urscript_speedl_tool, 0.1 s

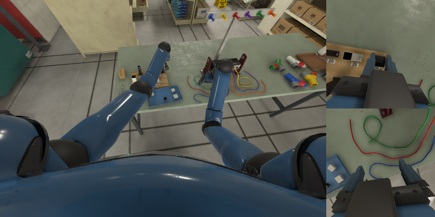R 305 577 511, 2 94 34, 100 0 -6, 94. L -11 571 737, -8 82 57, 99 0 14, 29. Camera 697, 0 88 48, 100 0 0

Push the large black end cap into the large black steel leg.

speedl(in_tool([0.000, 0.000, 0.000, 0.00, 0.00, 0.00]), a=5) # right
rq_move(0) # right
speedl(in_tool([-0.003, -0.001, 0.006, 0.00, 0.00, 0.00]), a=5) # left
rq_move(255) # left
